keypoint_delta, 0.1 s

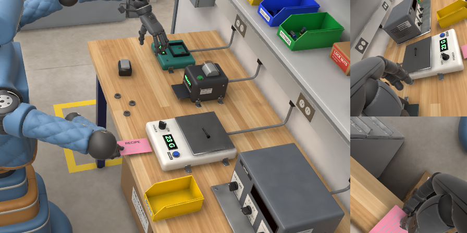R -56 1328 1262, 94 21 27, -15 97 -21, 0, tips 18 42 122, 24 56 124, 6 53 124, -13 51 121. L 25 1076 1611, 1 100 0, -76 1 65, 76, tips 16 0 124, 28 -93 125, 6 -93 125, -17 -93 121. Camera 1346, 8 67 74, 99 -12 0

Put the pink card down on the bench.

R500509500500499500500499500t505529485i498482491m500489494r500497499 L500500500497500503504500497t500500500i500500500m500500500r500500500
